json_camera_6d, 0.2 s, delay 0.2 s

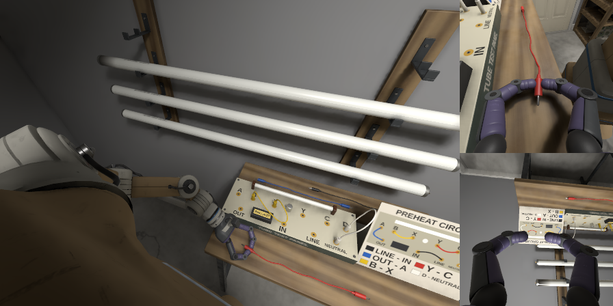R 480 377 254, 21 13 97, -95 -22 23, 25, tips 0 -21 130, 0 21 131. L 73 316 648, 73 68 8, -50 61 -62, 6, tips 0 15 129, 0 -8 130. Base. Head 44 44. Camera 1460, 0 -72 -70
{"right": {"position": [0.480, 0.377, 0.254], "rotation": [-0.245, 0.967, -0.072, -0.947, -0.223, 0.230], "gripper": 0.025, "thumb": [0.000, -0.021, 0.130], "index": [0.000, 0.021, 0.131]}, "left": {"position": [0.073, 0.316, 0.648], "rotation": [0.467, -0.408, -0.784, -0.503, 0.607, -0.616], "gripper": 0.006, "thumb": [0.000, 0.015, 0.129], "index": [0.000, -0.008, 0.130]}, "base": [0.000, 0.000, 0.000], "head": [0.761, 0.773]}

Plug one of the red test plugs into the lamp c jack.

{"right": {"position": [0.480, 0.377, 0.254], "rotation": [-0.245, 0.967, -0.073, -0.947, -0.223, 0.231], "gripper": 0.024, "thumb": [0.000, -0.021, 0.130], "index": [0.000, 0.020, 0.131]}, "left": {"position": [0.054, 0.323, 0.662], "rotation": [0.456, -0.393, -0.799, -0.542, 0.589, -0.599], "gripper": 0.000, "thumb": [0.000, 0.008, 0.125], "index": [0.000, 0.002, 0.124]}, "base": [0.000, 0.000, 0.000], "head": [0.758, 0.773]}
